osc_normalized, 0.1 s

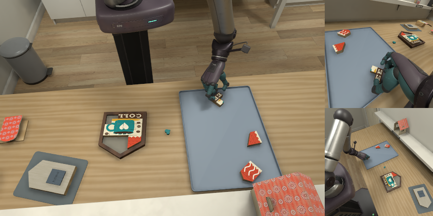R 374 304 35, 36 23 -90, 54 -84 0, 31, tips 16 15 108, 16 79 108, 6 43 74, -10 40 66, -21 39 59. Base. Camera 856 9 750, -55 7 -83, 19 98 -4

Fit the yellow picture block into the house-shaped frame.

[0.000, 0.000, -0.026, 0.000, 0.000, 0.000, 0.34, 0.000, 0.000, 0.000, 0.000, 0.000, 0.000, 0.000, 0.000, 0.000, 0.000, 0.000, 0.000, 0.000, 0.000, 0.000, 0.000, 0.000, 0.000]
